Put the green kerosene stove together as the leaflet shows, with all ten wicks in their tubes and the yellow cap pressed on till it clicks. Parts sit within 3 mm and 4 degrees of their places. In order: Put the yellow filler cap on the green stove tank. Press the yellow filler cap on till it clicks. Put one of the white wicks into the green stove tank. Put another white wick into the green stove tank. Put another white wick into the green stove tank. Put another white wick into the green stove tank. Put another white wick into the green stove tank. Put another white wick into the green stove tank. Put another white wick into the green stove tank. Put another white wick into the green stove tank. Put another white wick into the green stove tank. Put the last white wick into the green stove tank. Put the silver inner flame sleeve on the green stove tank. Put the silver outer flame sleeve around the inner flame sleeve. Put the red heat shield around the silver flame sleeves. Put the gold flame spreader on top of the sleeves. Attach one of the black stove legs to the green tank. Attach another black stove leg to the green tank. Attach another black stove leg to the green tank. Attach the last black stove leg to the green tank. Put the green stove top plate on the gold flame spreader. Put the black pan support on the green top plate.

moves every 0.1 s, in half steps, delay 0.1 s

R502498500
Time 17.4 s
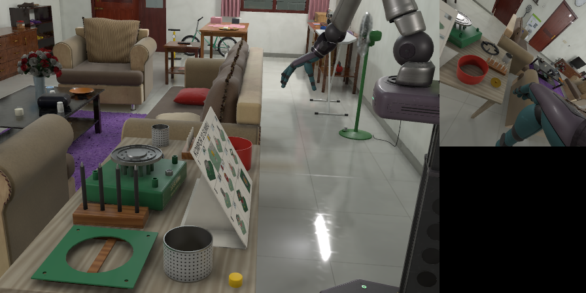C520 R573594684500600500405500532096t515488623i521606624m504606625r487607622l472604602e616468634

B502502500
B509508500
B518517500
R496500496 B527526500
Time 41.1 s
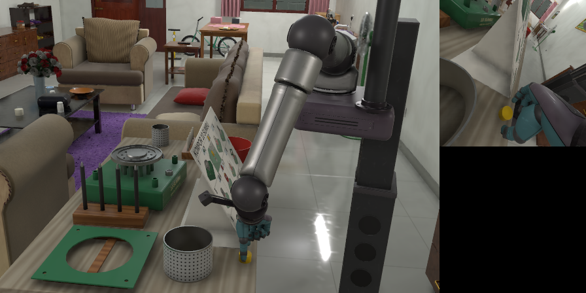C520 R516655497500600500521500598035t515512624i515581625m506544575r490540566l479539560e545527498

R500508504t500506500i500495500
R500516504
R500524504i500495500
R500526504t500504500i500496500
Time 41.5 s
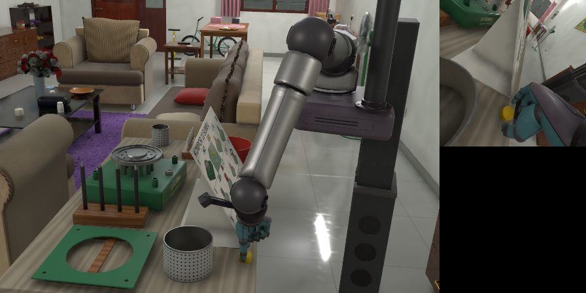C520 R516657497500600501521499598028t515517624i515577625m506544575r490540566l479539560e544529498

Ri500496500
R500510502t500503500i500496500
Rt500503500i500496500
Rt500504500i500496500
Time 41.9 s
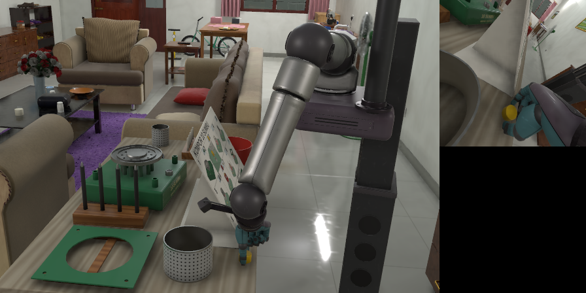C520 R516660497500600501521499598023t515520624i515573625m506544575r490540566l479539560e544531498

Ri500496500
Rt499504500i499496500
Rt499504500i499496500
Rt500499500i500499500
Rt501504499i501494499m500500499r500500499l500500499
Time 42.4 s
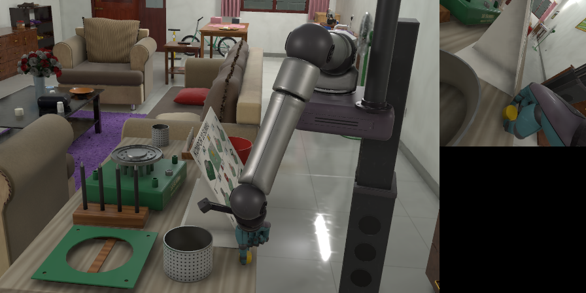C520 R516660497500600501521499598017t515524624i515569626m506544574r490540566l479539560e544531498

Rt502510498i502489497m500500497r500500497l501500497
R502496502t501514496i502487496
R502482502t501514497m500500497r500500497l501501497
R502460504t501515497i501487497m500500497r500500497l501500497
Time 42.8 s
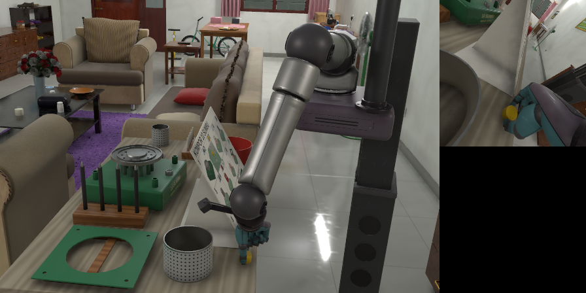C520 R516660497500600501521499598015t515525624i516567625m506544572r490540563l479539557e544530498

R500424506t500509498i500491498m500500497l500500498
R500394512t500505499i500495499m500500497r500500497l500500498
R498370522i501494499m500500497l500501498
R498358534m500500497r500501498
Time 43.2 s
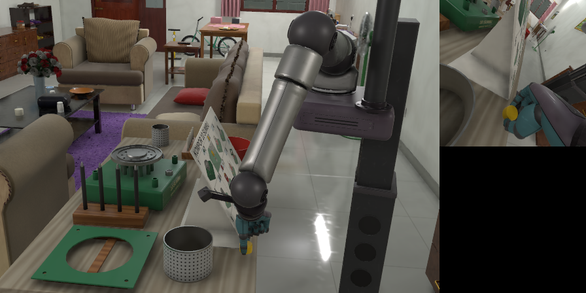C520 R515651498500600500521500598016t515525624i515567625m506544568r490540561l479540555e545523499

R496356550
R494360568t501508498i501492498m500501498r500501499l500501499
R492372586t501509498i501491498m500501498r500501498
R492386598t500510498i501490497m500501498l500501498
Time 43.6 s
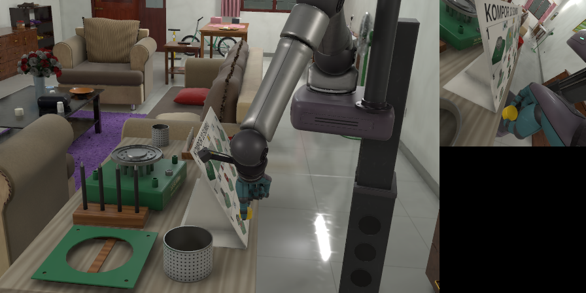C520 R515629504500600500521500598016t515525624i515567625m506544565r490541559l479541553e548503506

R492410596t501512498i502488497
R492432588t501513497i502487496r499501499
R494452572t501514497m500500499
R492464564t501509498i501491498r499501499
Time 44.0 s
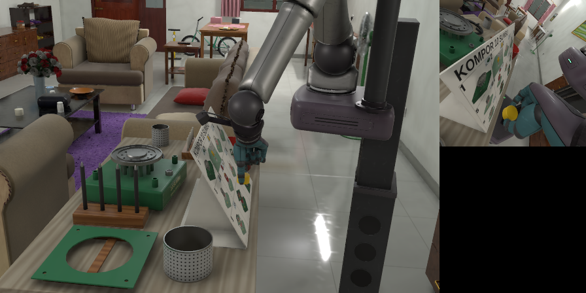C520 R513614518500600500521500598016t515525624i516567625m506545563r490542557l478542551e551488517

R488462572500502502500t500506499i500495499
R480454590m500500501r500500501l500500501e496458552
R468444610m500500502
R456438622
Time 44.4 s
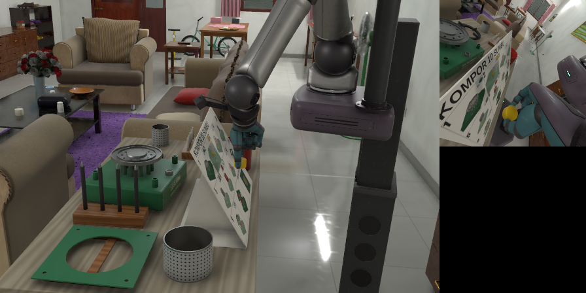C520 R510606531500600500522500598016t515525624i515567625m506545563r490542557l478542551e551480526

R442436624
R432434622502500500500
R422434618i501493499l501499501
R416436612
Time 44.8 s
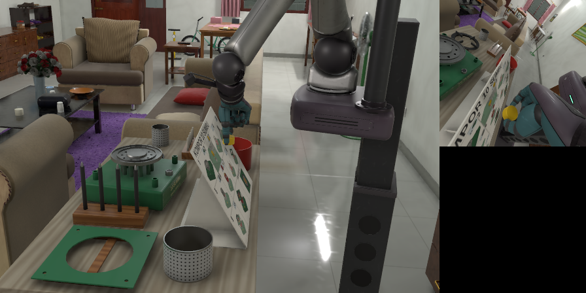C520 R501597550500600500522500598016t515525624i515567625m506545564r490542557l478542552e549474536

R416442598
R422450582t501506499i501494499
R438462562
R450472548
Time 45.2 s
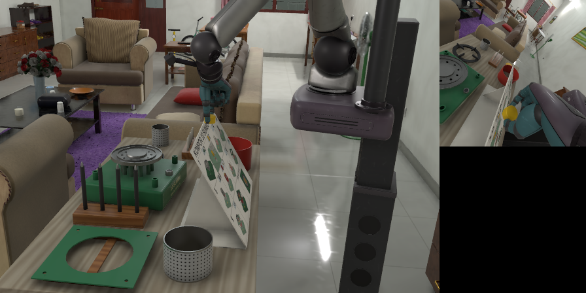C520 R489589563500600500522500598016t515525624i515567626m506545564r490542558l479541553e546473541

R446478548
R434484558
R416502570
R406530578
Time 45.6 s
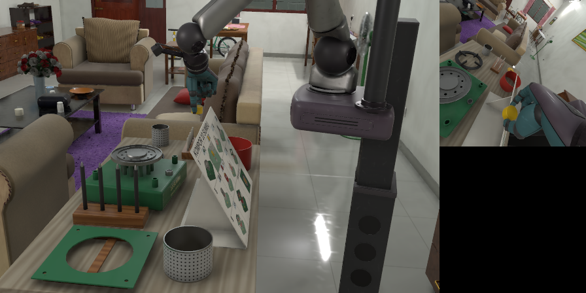C520 R478585571500600500522500598016t515525624i515568626m506545564r490542558l479541553e539475543

R412568574
R426600566
R444624550t501508498i501492498
R462640536t500509498i501491498m500500499l500501499
